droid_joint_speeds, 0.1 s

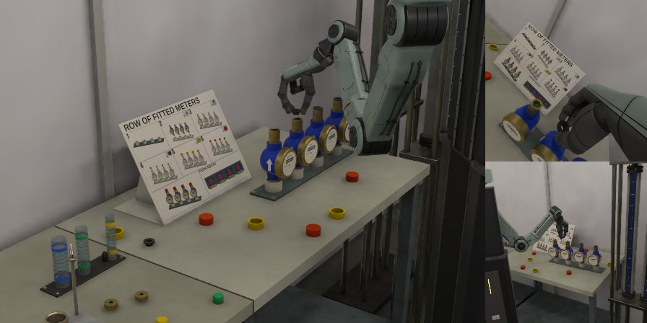R joints 89 27 107 31 -107 -38, 204 -547 247, 1 -2 -100, 82 -57 2, 21, tips 20 34 149, 31 74 150, 8 74 150, -14 52 67. Torso joints 736. Base. Camera 753 1593 941, -17 -92 -37, -98 18 0

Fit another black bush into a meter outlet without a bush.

[0.09, 0.16, -0.48, -0.01, 0.24, -0.18, 0.94, 0.000, 0.000, 0.000, 0.000, 0.000, 0.000, 0.000, 0.000, 0.000, 0.000, 0.000, 0.000, -0.001, 0.000, 0.000, 0.00]
